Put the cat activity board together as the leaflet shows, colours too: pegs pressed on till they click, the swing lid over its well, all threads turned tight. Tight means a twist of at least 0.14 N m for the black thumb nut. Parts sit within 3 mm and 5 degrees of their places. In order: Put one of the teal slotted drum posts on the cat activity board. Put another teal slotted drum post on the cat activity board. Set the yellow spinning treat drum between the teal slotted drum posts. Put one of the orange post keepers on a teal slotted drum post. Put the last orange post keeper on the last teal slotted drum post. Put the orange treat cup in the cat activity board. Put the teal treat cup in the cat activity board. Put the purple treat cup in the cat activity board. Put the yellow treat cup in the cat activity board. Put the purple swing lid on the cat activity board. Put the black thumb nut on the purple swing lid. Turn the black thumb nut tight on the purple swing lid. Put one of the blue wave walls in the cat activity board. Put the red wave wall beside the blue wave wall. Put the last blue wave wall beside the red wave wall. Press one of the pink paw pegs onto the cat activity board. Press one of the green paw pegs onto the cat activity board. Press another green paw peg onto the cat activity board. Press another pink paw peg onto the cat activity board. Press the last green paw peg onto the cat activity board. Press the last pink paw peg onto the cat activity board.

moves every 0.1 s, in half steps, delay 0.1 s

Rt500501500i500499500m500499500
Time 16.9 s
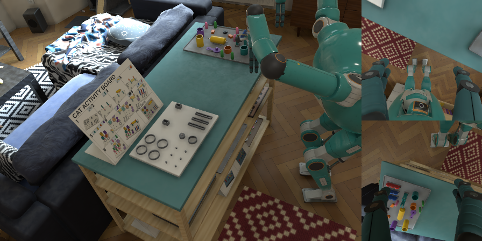C546 R597718616499600500487500401126t500425646i512574647m488574647e660678654 L557729549500600500514500599126t500575645i512426647m488426647e562683475

R498496501500498500500t500509500i500491500m500491500 L502500495
R495488504500496500500t500512500i500488500m500488500 L505500487
R485482514500488500500t500511500i500489500m500489500 L509500469
R471480527500474500500t500508499i500490499m500490499 L518502449
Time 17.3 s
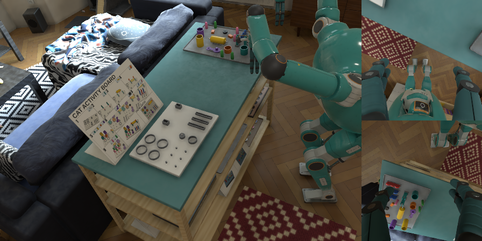C546 R596717617499600500489500401112t500435646i512564647m488564647e659678654 L557729547500600500514500599126t500575645i512426647m488426647e562683474

R450484544500456500500t500507500i500489500m500489500 L525502428
R433492559500440500500t500506500i500489500m500489500 L532502409
R422506569500430500500t500506500i500488500m500488500 L533502395
R416518574500424500500t500507500i500489500m500489500 L538502386e537504389
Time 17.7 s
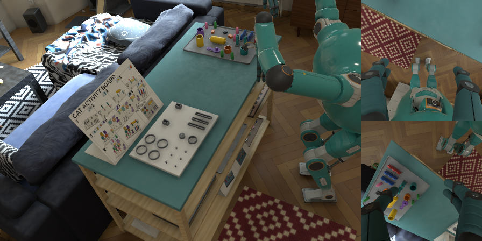C546 R584714628499600499525499403092t500443646i512551647m488551647e652678655 L563730530499600500514500599126t500575645i512426647m488426647e563684459

R418534573500426500500t500508500i500489500m500489500 L541502382e549506385
R424552568503432501500t500508500i500488500m500488500 L541500382e557514388
R434574556503440501500t500509500i500488500m500488500 L541500382e567520390
R445592547501452502500t500509500i500488500m500488500 L540500381e577526394
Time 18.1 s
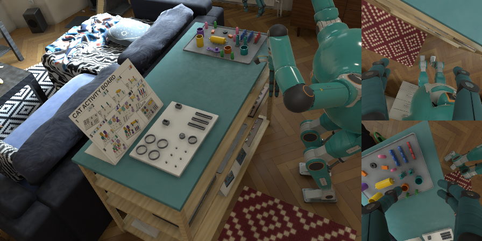C546 R568723643501600499570499429069t500452646i512538647m488538647e641679654 L571730504499600501514499599126t500575645i512426647m488426647e573686434

R461602534501466502500t500509500i500488500m500488500 L540500381e590532396
R475604521501478502500t500510500i500488500m500488500 L541500382e604534403
R486594511501486502500t500512500i500494500m500494500 L541500382
R492576506t500512500i500494500m500494500 L540500381
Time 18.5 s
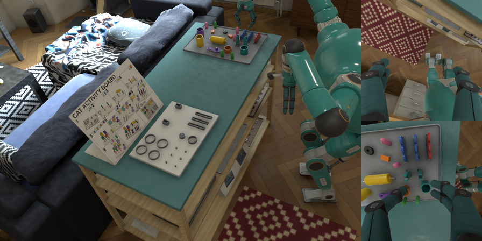C546 R560745650501600500585499447045t500463646i512524647m488524647e635683655 L580730479499600501514499599126t500575645i512426647m488426647e593693411

R496554502501498502500t500513500i500496500m500496500 L537500384
R500532500t500502499i500498499m500498499 L536500391
R500516500t500508498i500492498m500492498 L532500406
R498508501t500505500i500499500m500499500 L527500423
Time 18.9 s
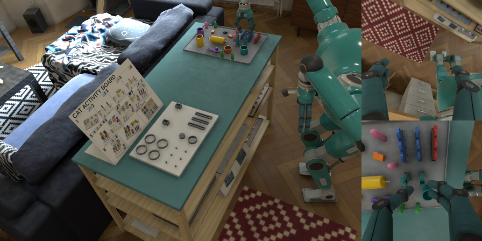C546 R560755650501600500586500449030t500474646i512520646m488520646e633686657 L588730455499600501514499599126t500575645i512426647m488426647e620703397

Rt500508498i500496499m500496499 L518500445e566516495
Rt500513496i500492497m500492497 L509498464e547502500
Rt500500501i500502501m500502501 L505498482
Rt500497502
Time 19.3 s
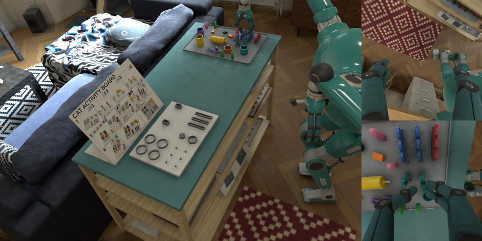C546 R560755650500600500586500449012t500485643i512514645m488514645e633686657 L592730444500600500514500599126t500575645i512426647m488426647e636707396

Ri500506502m500506502 L499500498
hold
L500500500
R502502499
R504504500501498502500
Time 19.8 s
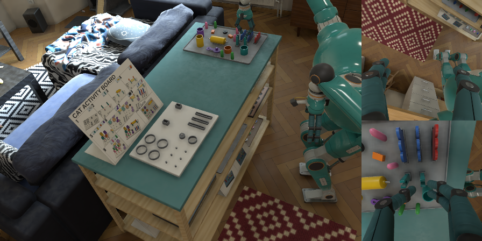C546 R560755650500600500586500449023t500480646i512519647m488519647e633686657 L592730444500600500514500599126t500575645i512426647m488426647e637707396

R504516500
R503530501
R501538502500498500500
R500538500
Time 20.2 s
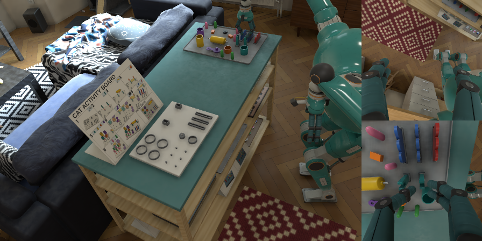C546 R560759650500600501586501449023t500480646i512519647m488519647e634687658 L592730444500600500514500599126t500575645i512426647m488426647e637707396

R500530500
R500520500
R500510500
hold
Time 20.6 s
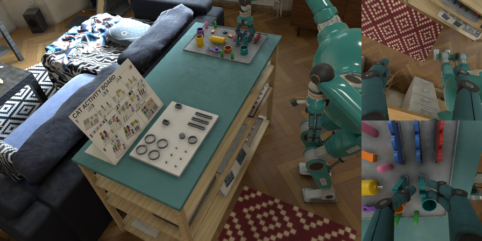C546 R560765651499600501587501450023t500479646i512519647m488519647e633688658 L592730444500600500514500599126t500575645i512426647m488426647e637707396

R500502500
hold
R500500500
hold
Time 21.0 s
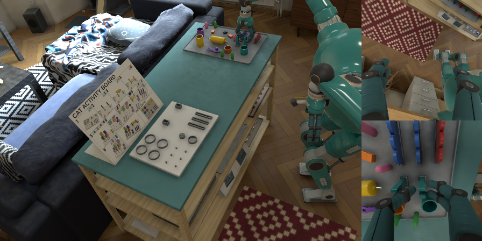C546 R560766651499600501587501450023t500479646i512519647m488519647e632688658 L592730444500600500514500599126t500575645i512426647m488426647e637707396

hold
R500500500500502500500t500505500i500495500m500495500
R500500500500504500500
Rt500505500i500495500m500495500
Rt500505500i500495500m500495500
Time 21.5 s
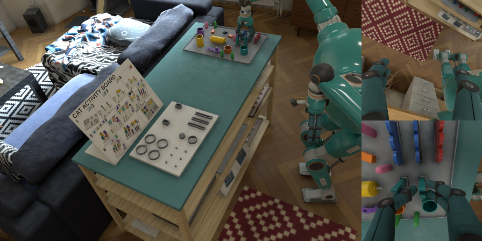C546 R560766651499600501586501449015t500483646i512516647m488516647e632688658 L592730444500600500514500599126t500575645i512426647m488426647e637707396

Rt500505500i500495500m500495500
Rt500505500i500495500m500495500
Rt500501500i500499500m500499500
R500498500t500506497i500495498m500495498
R500492500500498500500t500512494i500491496m500491496
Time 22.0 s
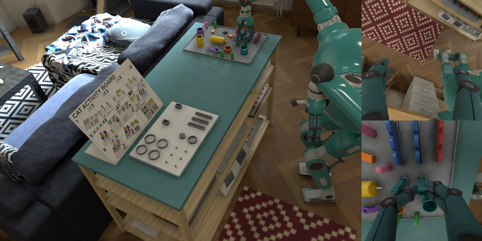C546 R560766651499600501586501449009t500487646i512512647m488512647e632688658 L592730444500600500514500599126t500575645i512426647m488426647e637707396

R500482500t500516492i500488494m500488494
R500472500500498500500t500514493i500489495m500489495
R499462498t500515493i500488495m500488495
R497446495500502500500
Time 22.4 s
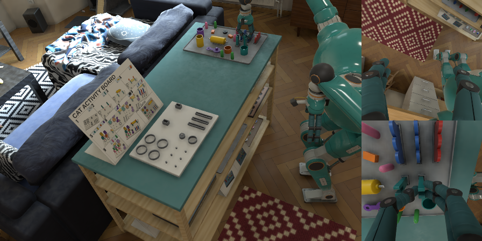C546 R560762651499600501586501450006t500488645i512511646m488511646e633688658 L592730444500600500514500599126t500575645i512426647m488426647e637707396

R493432486500506500500t500514494e500474482
R485428465500514500500
R476432445500524500500
R464444422500536500500e458464456
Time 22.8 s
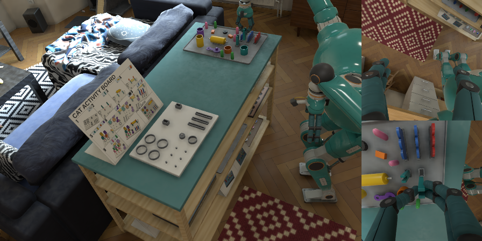C546 R559749647499600500584501445006t500488645i512511646m488511646e633683655 L592730444500600500514500599126t500575645i512426647m488426647e637708396

R454458405501544497500e443480456
R449474394499548498500e433492454
R449488391500550500500e433500454
R460496413500540500500e447506464
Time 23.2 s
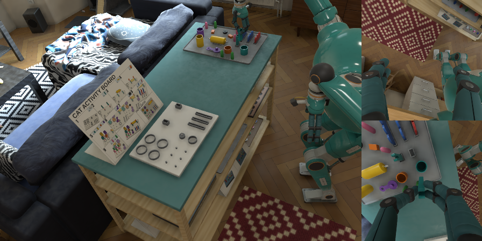C546 R549739627500600501563500423006t500488645i512511646m488511646e622678645 L592730444500600500514500599126t500575645i512426647m488426647e637707396

R472498438498528501500e459508475
R478500451498524501500e467516487
R479500452498522501500e462536499
R480504459500518500500e459552507
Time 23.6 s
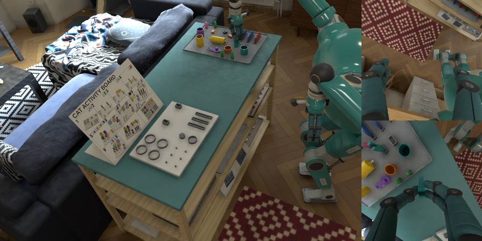C546 R542739612500600500542500409006t500488645i512511646m488511646e612679638 L592730444500600500514500599126t500575645i512426647m488426647e637707396

R485508469500512500500e463560511
R490506480498508501500e469564515
Re479548512
hold
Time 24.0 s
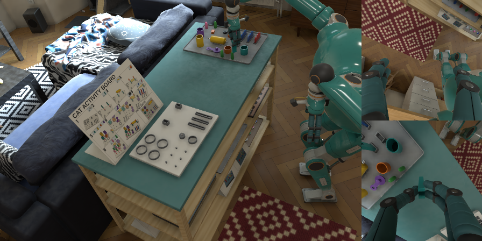C546 R539740604501600500533500405006t500488645i512511646m488511646e603692640 L592730444500600500514500599126t500575645i512426647m488426647e637708396

hold
R500500500500500500500
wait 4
R503498501 B501501500
R505500502 B502502500
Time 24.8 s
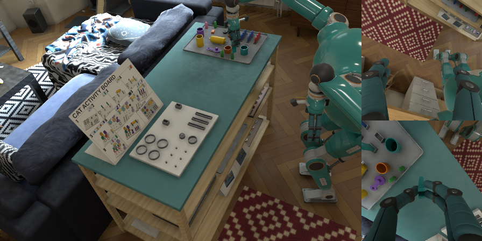C546 R539740604500600499532499405006t500488645i512511646m488511646e603694641 L592730444500600500514500599126t500575645i512426647m488426647e637707396

R505500502 B503502500
R506500504 B503502500
R508500507 B503503500
R510500506 B504504500
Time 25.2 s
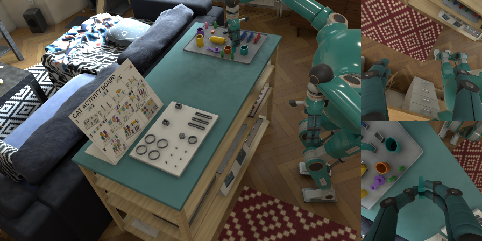C546 R539740604500600499532499405006t500488645i512511646m488511646e602694641 L591730443500600500514500599126t500575645i512426647m488426647e636707395

R510500506 B505504500
R510500506 B505505500
R512500510 B506505500
R516500510 B507505500
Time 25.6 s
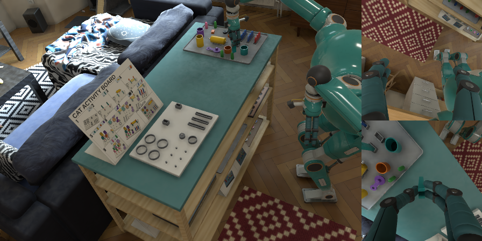C546 R539740604500600499532499405006t500488645i512511646m488511646e602694642 L588730442500600500514500599126t500575645i512426647m488426647e634707393

R516500510 B507506500
R514500511 B507507500
R519500511 B508507500
R520500510 B509507500
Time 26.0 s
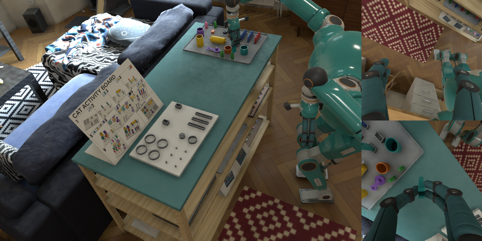C546 R539740604500600499532499405006t500488645i512511646m488511646e602694643 L585730439500600500514500599126t500575645i512426647m488426647e629707391

R518500514 B509508500
R519500515 B509508500
R522500514 B510509500
R524500513 B510509500
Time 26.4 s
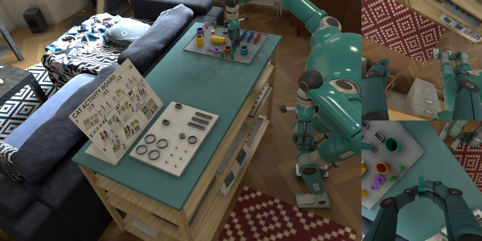C546 R539740605500600499532499405006t500488645i512511646m488511646e601694643 L581730437500600500514500599126t500575645i512426647m488426647e626707389

R523500515 B511509500
R524500517 B511509500
R524500517 B511510499
R526500516 B512510499
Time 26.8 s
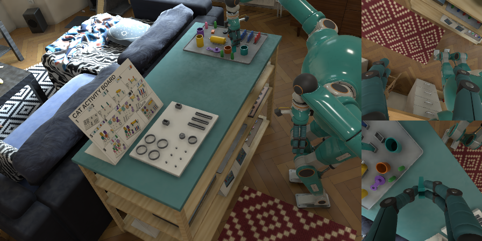C546 R539740605500600499532499405006t500488645i512511646m488511646e601695643 L576730434500600500514500599126t500575645i512426647m488426647e621707385

R528500516 B512510500
R527500518 B512511500
R527500518 B512511500
R528500517 B513511500
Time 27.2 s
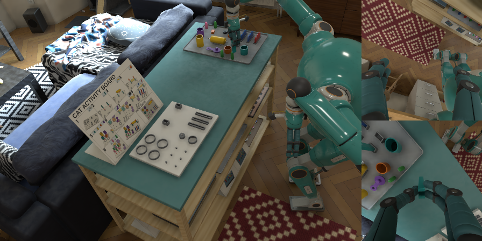C546 R539740605500600499532499405006t500488645i512511646m488511646e601696643 L569730429500600500514500599126t500575645i512426647m488426647e613707381

R527500518 B513511500
R527500520 B513511500
R528500517 B513511500
R529500519 B513512500
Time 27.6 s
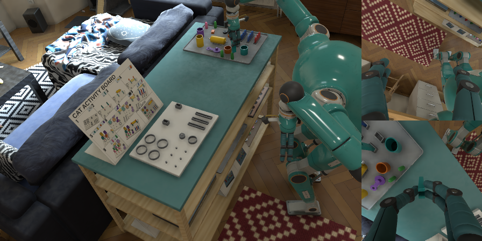C546 R539740605500600499532499405006t500488645i512511646m488511646e601696643 L564730426500600500514500599126t500575645i512426647m488426647e609707378

R529500519 B513512500
R529500519 B514512500
R529500519 B514511500
R529500519 B513511500
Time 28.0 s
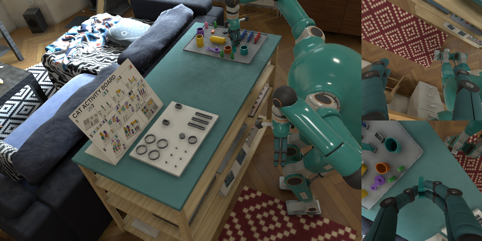C546 R539740604500600499532499405006t500488645i512511646m488511646e601698641 L557730422500600500514500599126t500575645i512426647m488426647e602707373

R529500519 B513511500
R528498517 B513512500
R527500518 B513512500
R527500518 B513511500
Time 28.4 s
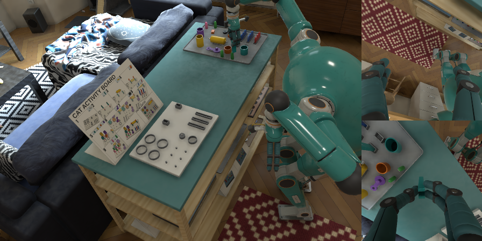C546 R539740604500600499532499405006t500488645i512511646m488511646e602700640 L551730418500600500514500599126t500575645i512426647m488426647e596707369

R528500517 B513511499
R528500517 B512511499
R527500518 B512510500
R526500516 B512510500
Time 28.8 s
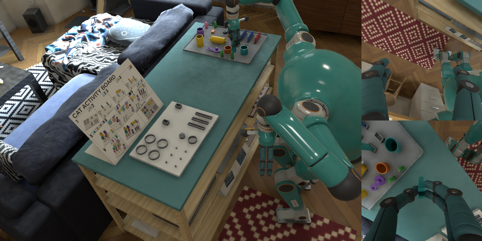C546 R539740604500600499531499405006t500488645i512511646m488511646e602703638 L545730414500600500514500599126t500575645i512426647m488426647e590707365

R526500516 B512510500
R526500516 B512510500
R525500515 B511510500
R523500515e530502501 B511509500
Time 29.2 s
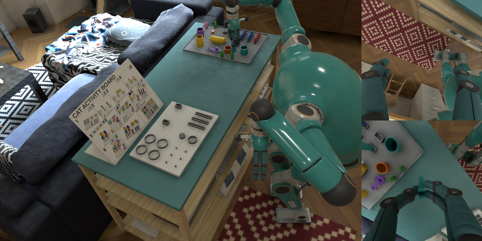C546 R539740604500600499531499405006t500488645i512511646m488511646e602705635 L539730410500600500514500599126t500575645i512426647m488426647e584707362

R523500515e527502500 B510509500
R521500516 B510509500
R520500513 B509508500
R519500511 B509508500
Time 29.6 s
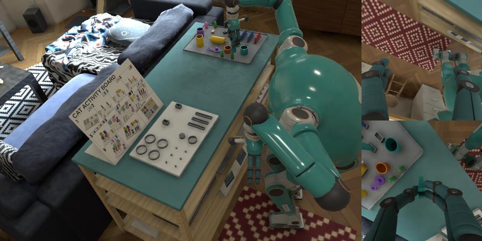C546 R539740604500600500531499405006t500488645i512511646m488511646e603707632 L534730407500600500514500599126t500575645i512426647m488426647e579707358

R520500513 B509508500
R519500511 B508507500
R516500510 B508506500
R517500512 B507506500
